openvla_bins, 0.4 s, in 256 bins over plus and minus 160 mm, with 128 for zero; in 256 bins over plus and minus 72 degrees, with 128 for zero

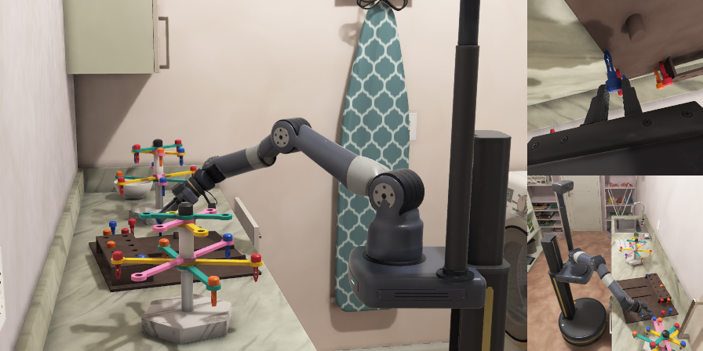R -318 128 2266, -75 65 -12, 30 18 -94, 21. Base. Camera 633, 0 -98 -19

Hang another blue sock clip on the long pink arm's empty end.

128 115 111 129 131 126 0 128 128 128
